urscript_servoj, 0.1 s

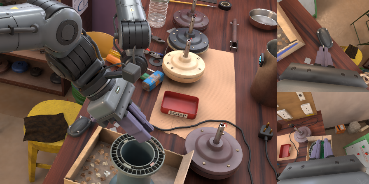R joints 109 53 -113 116 -55 -33 -33, 593 -258 267, 71 -2 -71, -2 -100 0, 13. L joints 84 7 -121 74 -47 32 -158, 423 -28 27, -40 -32 -86, -63 78 0, 4. Torso joints 489. Camera 642 -720 782, -11 74 -66, 97 23 9
servoj([1.8989, 0.9328, -1.9803, 2.0242, -0.9544, -0.5744, -0.5836]) # right
rq_move(221) # right
servoj([1.4720, 0.1281, -2.1126, 1.2949, -0.8195, 0.5580, -2.7631]) # left
rq_move(244) # left
set_torso([0.489])

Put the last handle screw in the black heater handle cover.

servoj([1.8993, 0.9337, -1.9804, 2.0242, -0.9544, -0.5740, -0.5847]) # right
rq_move(254) # right
servoj([1.4850, 0.1209, -2.1142, 1.3203, -0.8280, 0.5120, -2.7403]) # left
rq_move(255) # left
